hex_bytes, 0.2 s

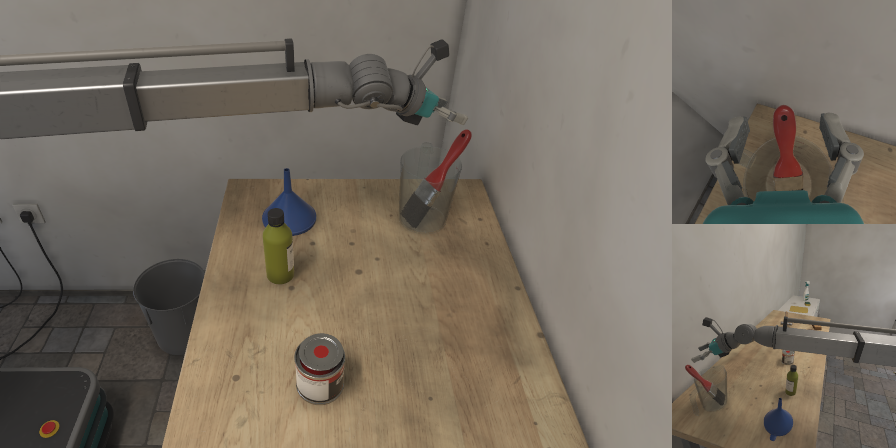R 223 455 868, 84 44 33, 38 -2 -93, 58. Camera 702, 1 64 76, 100 -1 0

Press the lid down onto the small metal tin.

8008008008008008002A7
